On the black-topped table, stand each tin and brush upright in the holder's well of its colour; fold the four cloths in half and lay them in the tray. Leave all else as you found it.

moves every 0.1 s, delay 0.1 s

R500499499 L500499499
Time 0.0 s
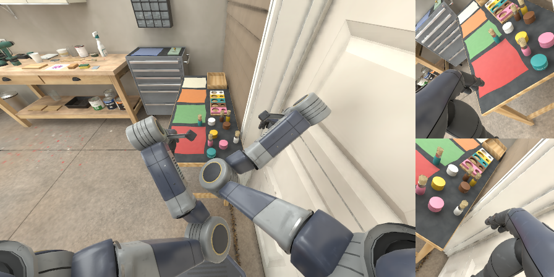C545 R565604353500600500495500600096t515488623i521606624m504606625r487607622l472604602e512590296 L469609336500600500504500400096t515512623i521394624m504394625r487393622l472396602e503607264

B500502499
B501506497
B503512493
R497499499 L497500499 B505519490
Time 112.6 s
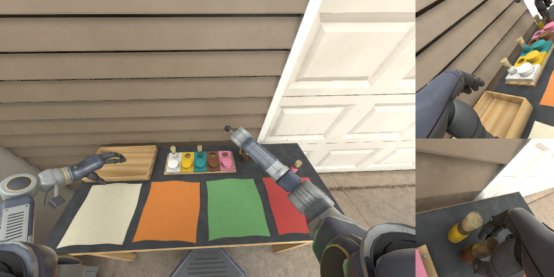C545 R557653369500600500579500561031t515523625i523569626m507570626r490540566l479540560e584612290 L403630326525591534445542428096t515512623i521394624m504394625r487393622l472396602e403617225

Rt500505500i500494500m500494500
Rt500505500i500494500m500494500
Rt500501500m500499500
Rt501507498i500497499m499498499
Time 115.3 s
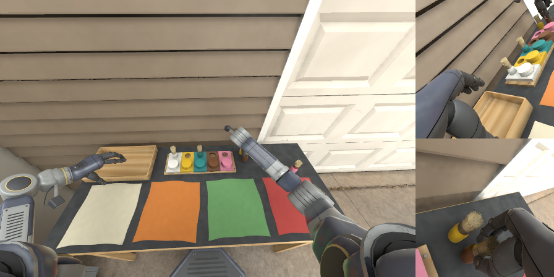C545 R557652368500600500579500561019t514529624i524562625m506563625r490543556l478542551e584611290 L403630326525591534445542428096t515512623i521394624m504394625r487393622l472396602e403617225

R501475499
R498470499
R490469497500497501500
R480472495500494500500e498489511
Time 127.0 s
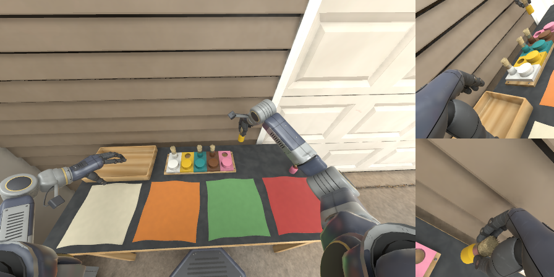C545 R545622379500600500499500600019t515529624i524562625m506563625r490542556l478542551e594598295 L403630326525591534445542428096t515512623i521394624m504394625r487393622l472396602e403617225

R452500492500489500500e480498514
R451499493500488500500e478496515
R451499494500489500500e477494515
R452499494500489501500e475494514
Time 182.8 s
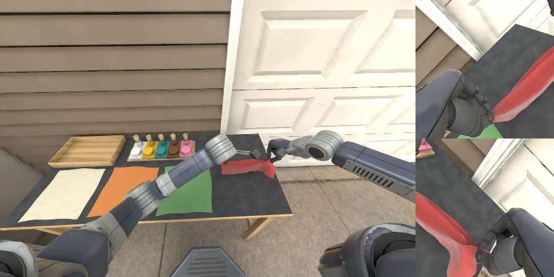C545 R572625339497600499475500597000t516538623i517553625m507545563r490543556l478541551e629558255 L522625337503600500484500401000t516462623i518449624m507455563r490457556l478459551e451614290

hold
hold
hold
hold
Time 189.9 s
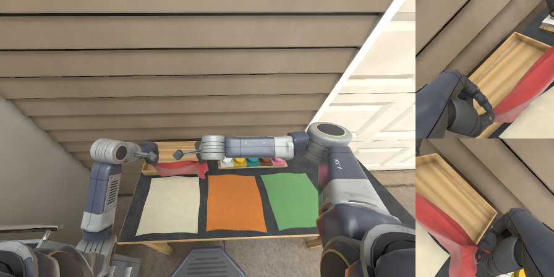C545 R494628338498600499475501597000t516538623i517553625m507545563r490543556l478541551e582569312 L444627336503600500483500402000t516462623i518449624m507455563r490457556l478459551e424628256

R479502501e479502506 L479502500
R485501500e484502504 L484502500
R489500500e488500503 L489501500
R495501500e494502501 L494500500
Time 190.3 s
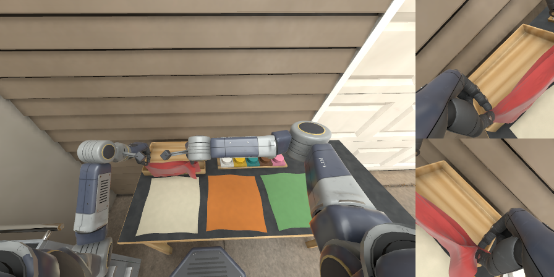C545 R485629339497600499475501597000t516538623i517553625m507545563r490543556l478541551e573571315 L435629337503600500483500402000t516462623i518449624m507455563r490457556l478459551e423628254

R499500499e499501500
hold
hold
hold
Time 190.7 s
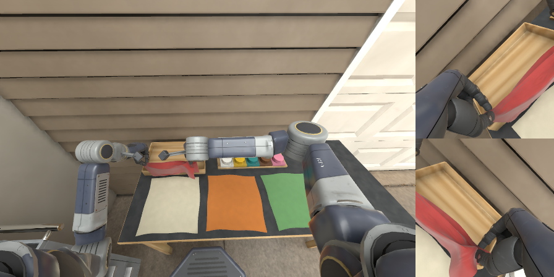C545 R484629339497600499475500597000t516538623i517553625m507545563r490543556l478541551e571571315 L434629337503600500483500402000t516462623i518449624m507455563r490457556l478459551e422628254

hold
L502499499
R502499499
L502499499
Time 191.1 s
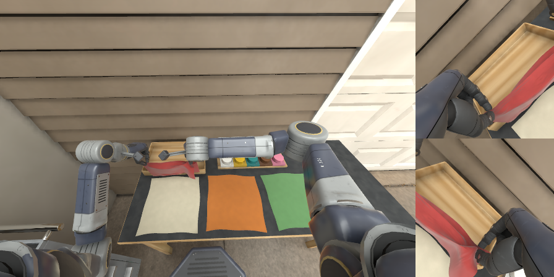C545 R484629339497600499475500597000t516538623i517553625m507545563r490543556l478541551e571571315 L434629337503600500483500401000t516462623i518449624m507455563r490457556l478459551e422628254

hold
hold
hold
R501500499
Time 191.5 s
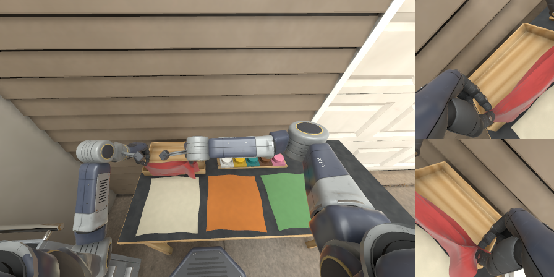C545 R484629339497600499475500597000t516538623i517553625m507545563r490543556l478541551e571571315 L434629337503600500483500402000t516462623i518449624m507455563r490457556l478459551e422628254

hold
hold
hold
hold
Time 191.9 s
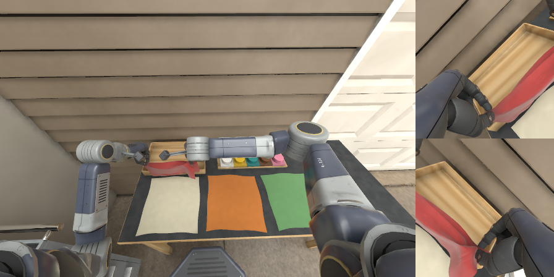C545 R484630339497600499475500597000t516538623i517553625m507545563r490543556l478541551e571571315 L434629337503600500483500402000t516462623i518449624m507455563r490457556l478459551e422628254

hold
hold
hold
R500501502 L500502502
R500504506 L500504506
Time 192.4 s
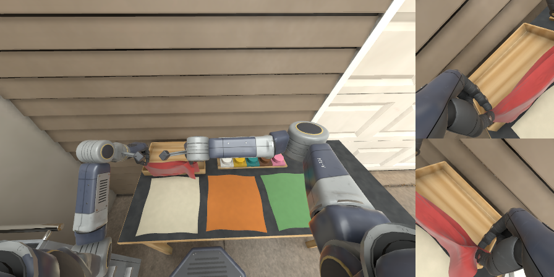C545 R484630339497600499475500597000t516538623i517553625m507545563r490543556l478541551e571571315 L434629337503600500483500401000t516462623i518449624m507455563r490457556l478459551e422628254

R500506509 L499506509
R499507510 L499507510
R499508511 L499507511
R499508511 L499507511
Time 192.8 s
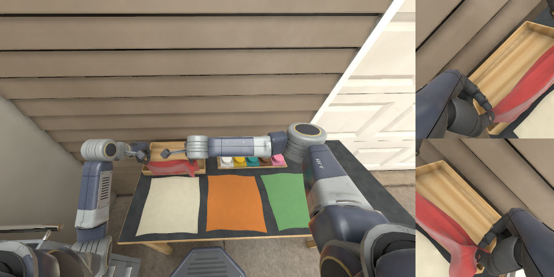C545 R484632343497600499475501597000t516538623i517553625m507545563r490543556l478541551e571573315 L434632341503600499483500402000t516462623i518449624m507455563r490457556l478459551e422627255

R500507511 L499507511
R500507511 L500507511
R500508512e498502500 L500507512
R499508512e495500501 L500508512
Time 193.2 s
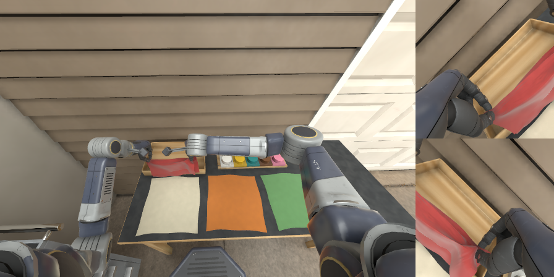C545 R483636348497600499475501597000t516538623i517553625m507545563r490543556l478541551e570575315 L433635346503600499483500402000t516462623i518449624m507455563r490457556l478459551e421627257

R500507512 L499507512
R500507512 L500507512
R500507512 L500507511
R500507512 L500507512
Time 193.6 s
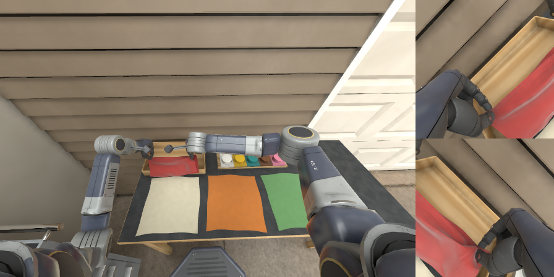C545 R483639354497600499475501597000t516538623i517553625m507545563r490543556l478541551e568575315 L433639352503600499483500402000t516462623i518449624m507455563r490457556l478459551e421625260

R500507512 L500506512
R500506512 L500506512
R501506511 L500506511
R501506511 L500506511
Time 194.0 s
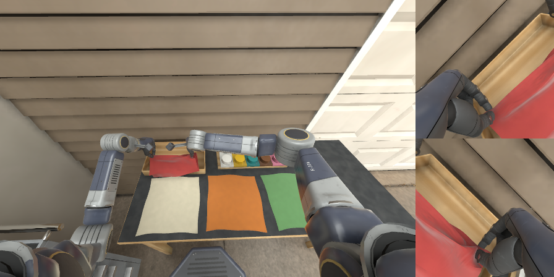C545 R482643360497600499475501597000t516538623i517553625m507545563r490543556l478541551e566577315 L432642358503600499483500401000t516462623i518449624m507455563r490457556l478459551e420624263

R501505509 L500505510
R501503507 L501503507
R500502503 L501501503
R500500500
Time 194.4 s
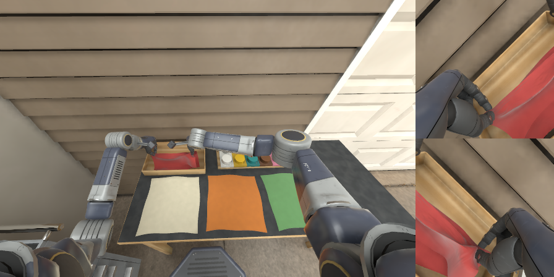C545 R482645364497600499475501597000t516538623i517553625m507545563r490543556l478541551e565579314 L432645362503600499483500402000t516462623i518449624m507455563r490457556l478459551e420622265

hold
hold
hold
hold
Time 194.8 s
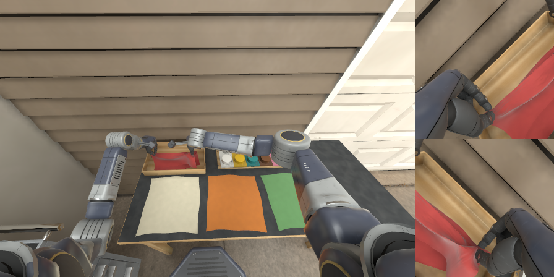C545 R482645364497600499475500597000t516538623i517553625m507545563r490543556l478541551e564579314 L432645363503600500483500401000t516462623i518449624m507455563r490457556l478459551e420622266

hold
hold
hold
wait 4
R501500500e499497501 L500500500
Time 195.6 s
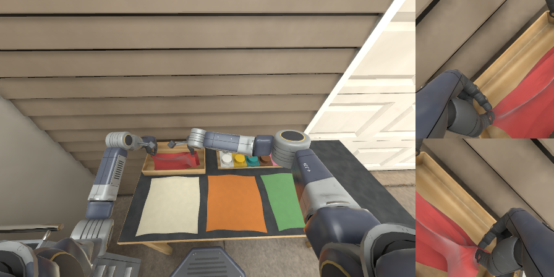C545 R482645364497600499475500597000t516538623i517553625m507545563r490543556l478541551e564579314 L432645363503600500483500401000t516462623i518449624m507455563r490457556l478459551e420623266

R501501502 L500501502
R501502503 L501501504
R501502504 L501502504
R501502504 L501502504500500499500
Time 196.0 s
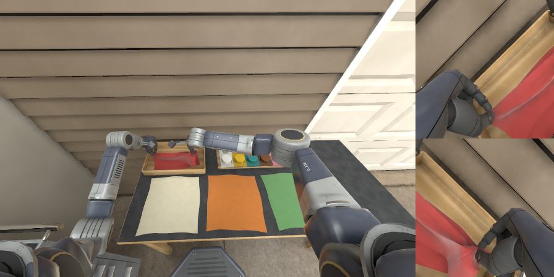C545 R482646365497600499475500597000t516538623i517553625m507545563r490543556l478541551e564578315 L432645364503600500483500401000t516462623i518449624m507455563r490457556l478459551e420622266

R501502504 L501502504
R501502504 L500502504
R500502503 L500502503
R500502503 L500501503
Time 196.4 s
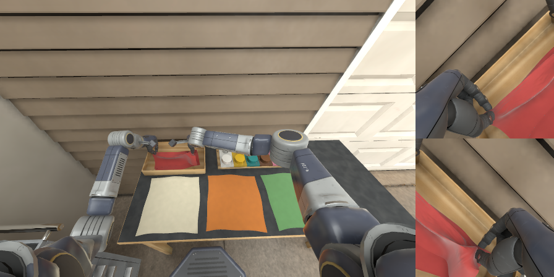C545 R482647368497600499475500597000t516538623i517553625m507545563r490543556l478541551e563579314 L432647366504600499483500402000t516462623i518449624m507455563r490457556l478459551e420621268

R501503503 L500502504
R501503504 L501502504
R501502504 L501502504
R501502504 L501503504
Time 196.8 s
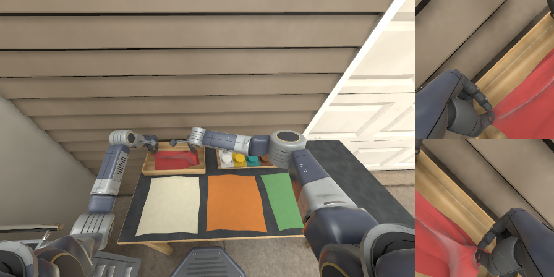C545 R482649370497600499475501597000t516538623i517553625m507545563r490543556l478541551e562580314 L432648368504600500483500402000t516462623i518449624m507455563r490457556l478459551e420621269

R501502504 L501502503
R501502503 L500502503
R500502503 L500502503
R500503503 L501502503
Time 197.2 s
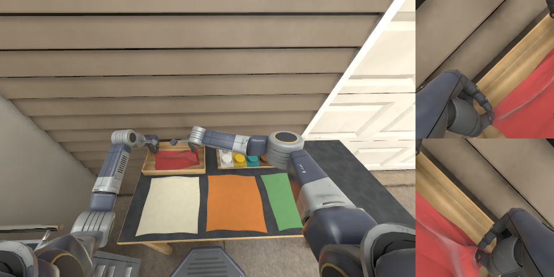C545 R482650372497600499475501597000t516538623i517553625m507545563r490543556l478541551e560580314 L432650370504600499483500401000t516462623i518449624m507455563r490457556l478459551e420620271

R501503503 L501503504
R501503504 L501503504
R501503504 L501502503
R501503503 L500503503
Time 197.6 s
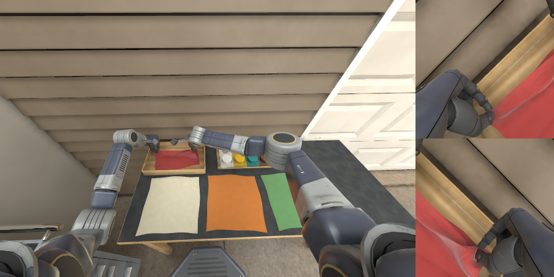C545 R482652374497600499475500597000t516538623i517553625m507545563r490543556l478541551e559581314 L432651372504600499483500402000t516462623i518449624m507455563r490457556l478459551e420619272

R501502502 L500503503
R500503502 L501503503
R501503503 L501503503
R501503503 L501503503
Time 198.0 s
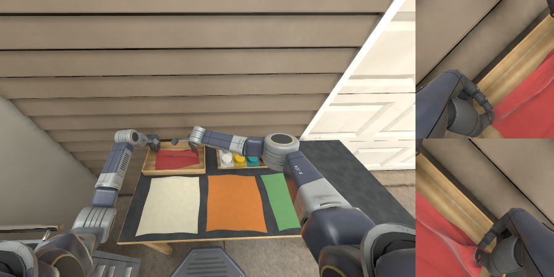C545 R482653375497600499475500597000t516538623i517553625m507545563r490543556l478541551e558582314 L432653374504600499483500401000t516462623i518449624m507455563r490457556l478459551e420619273

R501503503 L500503503
R501503503 L500502503
R501503502 L500503502
R501504502 L501503502
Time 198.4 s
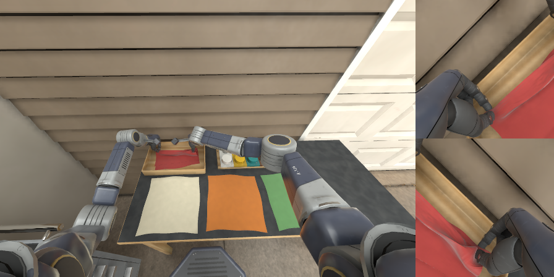C545 R482655377497600499475500597000t516538623i517553625m507545563r490543556l478541551e556583314 L432654376504600499483500401000t516462623i518449624m507455563r490457556l478459551e420618274

R501504502 L501503502
R501503503e494499500 L501503503
R501503503 L501504503
R501504502 L500504502
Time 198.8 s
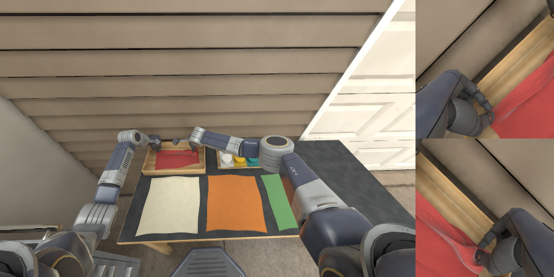C545 R482657379497600499475501597000t516538623i517553625m507545563r490543556l478541551e555583313 L432656377504600499483500401000t516462623i518449624m507455563r490457556l478459551e421617275

R501504501 L500504501
R501503502 L501503502
R501504502 L501503502
R500504502 L500503502
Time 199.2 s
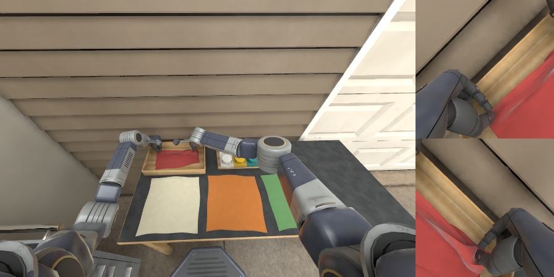C545 R482659380497600499475500597000t516538623i517553625m507545563r490543556l478541551e553584313 L432659378504600499483500401000t516462623i518449624m507455563r490457556l478459551e421617276

R501503502 L500503502
R501502500 L501502501
R501501499
hold
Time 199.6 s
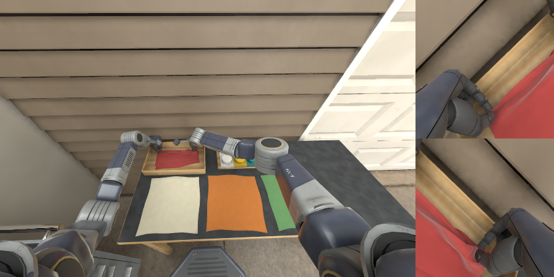C545 R482661381497600499475500597000t516538623i517553625m507545563r490543556l478541551e552585313 L432660380504600499483500401000t516462623i518449624m507455563r490457556l478459551e421617277

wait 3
Rt501511497i502490496 Li501508497
Rt500504498i500497498m500499504r500499502l500499501 Lt500497498i500501499m500500502r500502502l500500501
Rt500494500i499508500r500498506l501498505 Lt499506500i498490501m499501508r500503508l500501503
Rt499489501i498513501m500499509r500498509l501498508 Lt499510501i497485502m499500508r500502506l501502505
Rt499488502i498513501m500500505 Lt499510502i497485502m500500505l501501504
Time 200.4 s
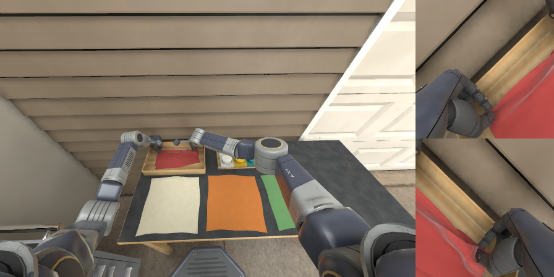C545 R481661381497600499475500597000t516537623i516555624m507544566r490541558l478540553e552585313 L432660380504600500483500401000t516463623i517447624m507456566r490459558l478459552e421617277

Rt499493501i499507501r500500504 Li499493501m500500502r500500502
Rt500498500m500500502r500500502 Lt500502500m500500502r500500502l500500502
Rl500500501
Rm500500502 Lm500500502r500500502l500500502
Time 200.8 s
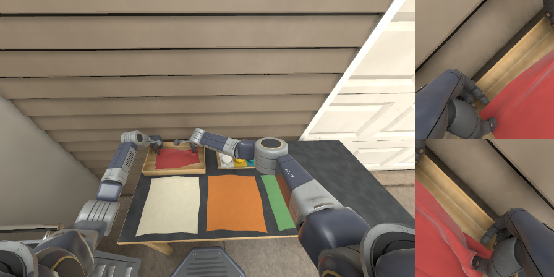C545 R481661381497600499475500597013t515527624i515567626m507543572r490540566l479539559e552585313 L431660380504600500483500401013t515473624i515434626m506456572r490459564l478460557e421617277

Rm499500502 Lr500500502
hold
Lm500500501
Rm500500501 Ll501501501
R501497499 L501498499
R501493498 L501494499
R501489498 L501488498
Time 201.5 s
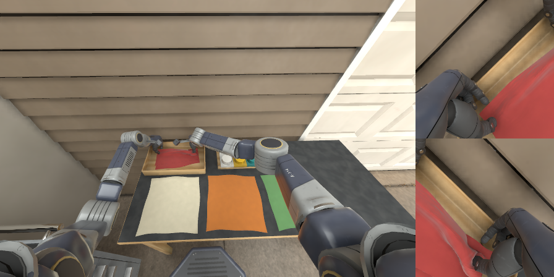C545 R481660381497600499475500597013t515527624i515567626m506543574r490540566l479539560e552585313 L432659379504600499483500402013t515472624i515434626m506456574r490459566l479461559e421617277

R501485498 L500484497e494496502
R501482496 L501483495
R501481492 L501482492
R501483488e510490502 L501483488
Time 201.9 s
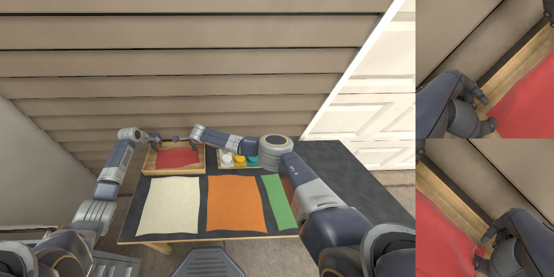C545 R481653379497600499475500597013t515527624i515567626m506543574r490540566l479539560e555582314 L432652378504600500483500401013t515472624i515434626m506456574r490459566l479461559e419616276

R502485485 L502485485
R502488482 L502487483
R502489483 L501489483
R501490485 L501491485
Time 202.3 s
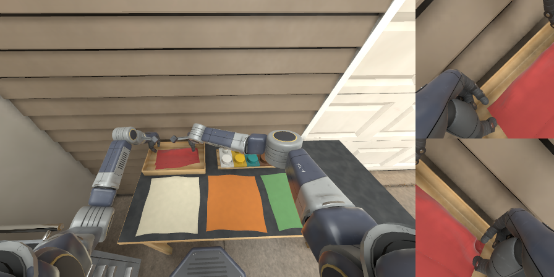C545 R482648374497600499475500597013t515527624i515567626m506543574r490540566l479539560e559579315 L432647372504600500483501401013t515472624i515434626m506456574r490459566l479461559e419618273

R500493487 L501493488
R501495491 L501495491
R501497495 L501497495
hold
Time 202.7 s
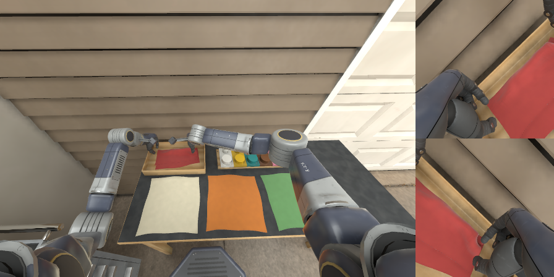C545 R482645369497600499475500597013t515527624i515567626m506543574r490540566l479539560e562578315 L432645368504600500483500401013t515472624i515434626m506456574r490459566l479461559e419620270

hold
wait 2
R501504500500499500500t500504500i500494500 L503503498500501501500t500496500i500506500
R502509502500497500500 L506508497500503501500
R502511502501496499500t500504500i501493499e497502500 L508510497500504501500i500506500
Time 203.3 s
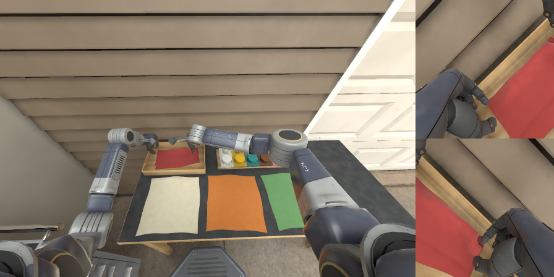C545 R482646370497600499475500597012t515528624i515566626m506543574r490540566l479539560e562579315 L432645367503600499482500402012t515472624i515435626m506456574r490459566l479461559e419620269

R502511502501496499500t500504500 L508510497501503501500t500497501i501504500
R502510502501496499500i500498500 L508510496501503501500t500497501
R502511502500496499500i500501500 L507509496500504501500t500496500i500501500
R501510502500496499500t500503499i500496499m500500499r500500499l500500499 L507509497500504501500t500496498i500505498m500500499
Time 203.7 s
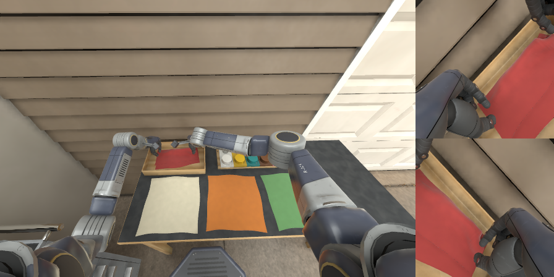C545 R482651371499600499469500595003t515533624i516559625m506543574r490540566l479539560e562580314 L435650366502600500477500403004t515468625i516441626m506456574r490459566l479461559e420622268

R502511501500496499500t500502500i500499500m500501500r500500499l501500500 L507510497500503501500t500498500i499500500m500501500
R502511501501496500500t500503499i500496499m500500499l500500499 L507511497501504501500i500499500
R502511501501497500500t500508498i501493498m500500497r500500498l500500498 L506510497501504501500m500500501
R501511499t500498500i500501500m500500501r500500501l500500501 L505511497
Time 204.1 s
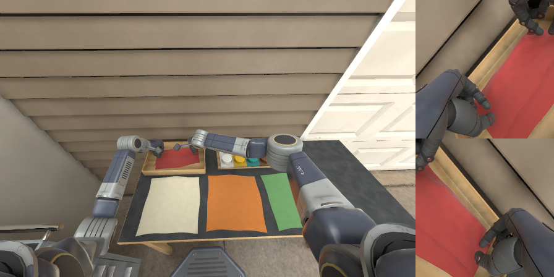C545 R483656372500600500463500593000t515535624i516557625m506544574r490540566l479539559e561583313 L438655366500600500471500404000t515465625i516442625m506457574r490459566l479461559e422623266

R500511498t500501500i500499500m500500501r500500501l501500500 L504511497500501500500
R501509496t500496502i499505502l500500501 L502511497
R501506494 L501510497
R501503492 L501506495
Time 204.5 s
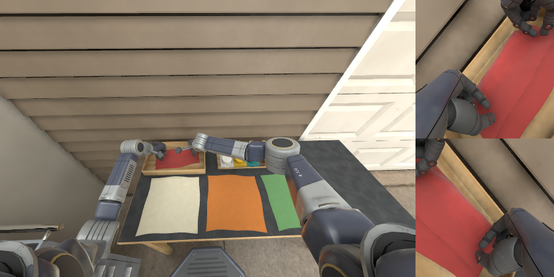C545 R483661372500600500462500593000t515537624i516555625m506544574r490540566l479539559e560585313 L439660365500600500469500405001t515464625i516441625m506456575r490459566l479461559e423624265

R501501491e501498501 L501502493
R501499492 L500500492
R501498494 L501500493
L501500496
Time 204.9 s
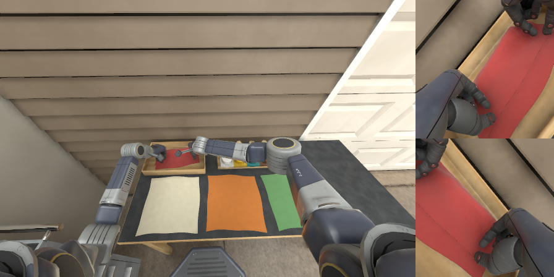C545 R483662369500600500462500592001t515535625i516558626m506544574r490540566l478539559e561585313 L439662363500600500469500405001t515464625i516441625m506456575r490459566l479461559e424626262

R501500498
L500499499
hold
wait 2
R500498506 L500498505
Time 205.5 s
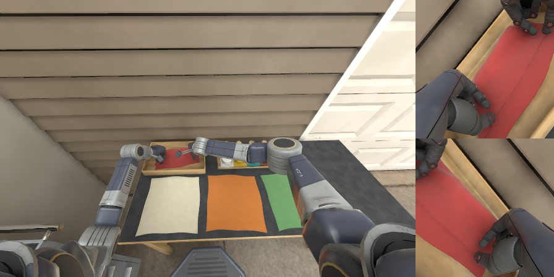C545 R483662368500600500462500593001t515535625i516558626m506544574r490540566l478539559e562585313 L439662362500600500469500405000t515464625i516441625m506456575r490459566l479461559e424626262

R499496513 L499497511
R499498515 L498499513
R499501512 L499501510
R500502506 L500500505
